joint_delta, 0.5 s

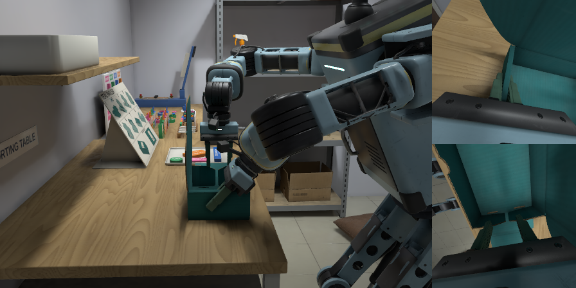R joints 116 33 -105 109 85 -75 -15, 453 -123 81, 0 1 -100, 100 3 0, 51. L joints 103 30 -112 123 -156 83 -72, 476 105 43, 67 0 -74, 1 -100 1, 9. Torso joints 419. Base. Camera 477 1060 439, -1 -97 -25, -100 1 -1

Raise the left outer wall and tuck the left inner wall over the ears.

R500500500500499501500501 L484489491476490495506499 T499 B500500500
